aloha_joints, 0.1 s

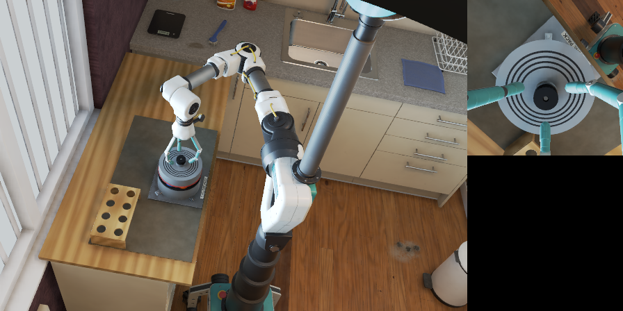R joints 71 82 -69 128 -91 93 126, 328 -308 185, 0 0 -100, -16 99 0, 66, tips 0 -39 199, 34 19 199, -34 20 199. Torso joints 486. Base. Camera 388 828 1610, -14 -62 -77, -99 5 14
[1.236, 1.432, -1.202, 2.238, -1.590, 1.628, 2.204, 0.37, 0.000, -0.039, 0.199, 0.034, 0.019, 0.199, -0.034, 0.020, 0.199, 0.486, 0.000, 0.000, 0.000]

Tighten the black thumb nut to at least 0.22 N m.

[1.322, 1.389, -1.167, 2.153, -1.526, 1.730, 2.165, 0.46, 0.000, -0.046, 0.200, 0.041, 0.023, 0.199, -0.040, 0.023, 0.200, 0.486, 0.000, 0.000, 0.000]
